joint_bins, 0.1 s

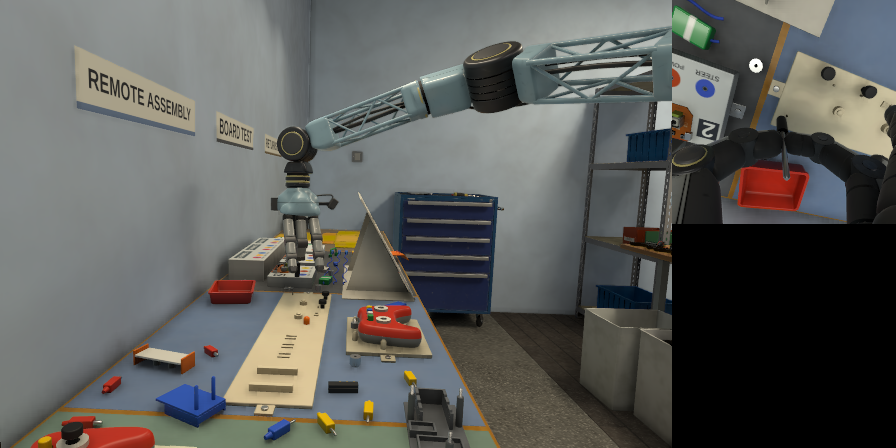R joints 76 81 58 55 -61 71 -119, 587 -701 892, 0 5 -100, -1 100 5, 0, tips 0 -13 157, 30 108 169, 0 9 159, -30 108 170. Torso joints 615. Camera 775 347 1103, -26 -96 -11, -97 26 3

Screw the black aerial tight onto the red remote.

130 122 130 132 130 131 130 0 128 128 128 128 126 129 128 128 128 128 128 128 128
